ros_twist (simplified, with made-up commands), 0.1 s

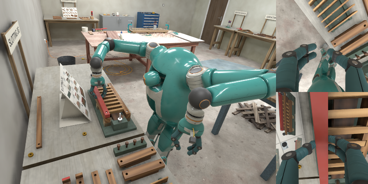R 447 -160 115, -4 0 -100, -100 0 4, 23, tips 0 -21 145, 12 19 147, -12 19 146. L 259 469 213, 0 0 -100, 76 -65 0, 25, tips 0 22 146, 12 -21 147, -12 -21 146. Base. Camera 653 785 721, -40 -76 -51, -90 42 8

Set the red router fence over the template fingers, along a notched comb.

right_twist: {linear: {x: 0.000, y: 0.000, z: -0.008}, angular: {x: 0.00, y: 0.00, z: 0.00}}
right_gripper: {position: 0.009}
right_thumb: {thumb_x: 0.000, thumb_y: 0.000, thumb_z: 0.000}
right_index: {index_x: 0.000, index_y: 0.000, index_z: 0.000}
right_middle: {middle_x: 0.000, middle_y: 0.000, middle_z: 0.000}
left_twist: {linear: {x: 0.000, y: 0.000, z: 0.000}, angular: {x: 0.00, y: 0.00, z: 0.00}}
left_gripper: {position: 0.025}
left_thumb: {thumb_x: 0.000, thumb_y: 0.000, thumb_z: 0.000}
left_index: {index_x: 0.000, index_y: 0.000, index_z: 0.000}
left_middle: {middle_x: 0.000, middle_y: 0.000, middle_z: 0.000}
cmd_vel: {linear: {x: 0.000, y: 0.000}, angular: {z: 0.00}}
